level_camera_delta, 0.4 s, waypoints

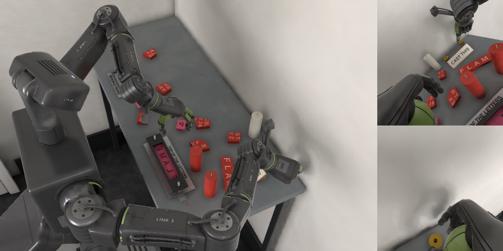R 325 1069 722, 22 87 45, 90 -1 -43, 27, tips 15 18 124, 15 76 125, 6 43 74, -10 40 66, -22 39 60. L -41 979 818, 6 100 1, -97 6 -23, 66, tips 15 -6 125, 24 -88 126, 7 -87 125, -10 -41 66, -21 -40 59. Base. Camera 1116, 0 76 65, 100 0 0

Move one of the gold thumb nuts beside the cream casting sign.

R500499500500500500499t500500500i500500500m500500500r500500501l501500499 L528529576504522490499t500500500i500500500m500500500r500500499l500500500 B500500500
